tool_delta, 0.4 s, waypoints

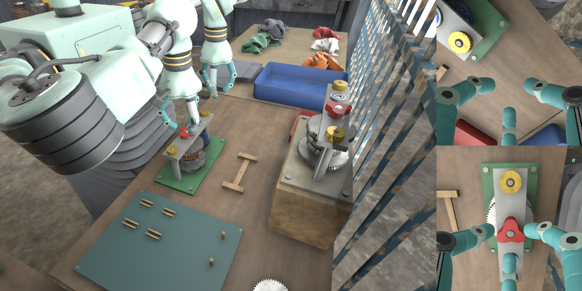R -89 341 472, 0 100 0, -58 0 81, 42, tips 0 -29 146, 25 14 147, -25 14 147. L -10 341 652, 0 100 0, -76 0 65, 41, tips 0 29 146, 24 -14 147, -24 -14 147. Base. Camera 494, -1 66 75, 100 2 0

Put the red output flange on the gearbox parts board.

R500501502500500499501t500499501i500500500m500500500 L500501501500500503501t500500500i500500500m500500500 B500500500
